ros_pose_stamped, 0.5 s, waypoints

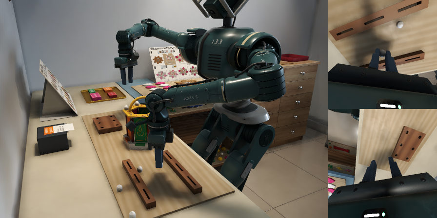R 404 -266 992, -1 0 -100, 87 50 -1, 34. L 470 270 849, -1 0 -100, -52 -85 0, 16. Base. Camera 754 944 1294, -39 -86 -34, -91 41 -1
right_pose: {position: {x: 0.4040, y: -0.2657, z: 0.9916}, orientation: {x: -0.501, y: -0.865, z: 0.002, w: 0.003}}
right_gripper: {position: 0.0341}
left_pose: {position: {x: 0.4700, y: 0.2704, z: 0.8493}, orientation: {x: 0.963, y: -0.271, z: -0.003, w: 0.000}}
left_gripper: {position: 0.0164}
base: {forward: 0.0000, left: 0.0000, turn_left: 0.000}

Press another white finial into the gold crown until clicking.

right_pose: {position: {x: 0.4039, y: -0.2656, z: 0.9917}, orientation: {x: -0.501, y: -0.865, z: 0.002, w: 0.002}}
left_pose: {position: {x: 0.4082, y: 0.1216, z: 0.9675}, orientation: {x: 0.906, y: -0.422, z: -0.005, w: -0.001}}
left_gripper: {position: 0.0001}
